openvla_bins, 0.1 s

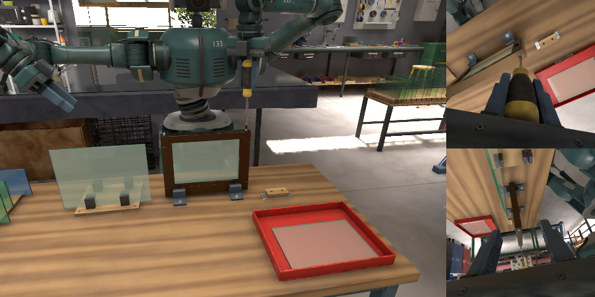R -403 -117 745, 62 61 50, -31 -40 86, 53. L 69 -187 806, 0 91 41, 85 21 -48, 29. Base. Camera 1279, 1 -91 -41

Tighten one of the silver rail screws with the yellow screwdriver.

128 128 128 128 128 128 122 127 128 128 129 168 146 3 128 128 128
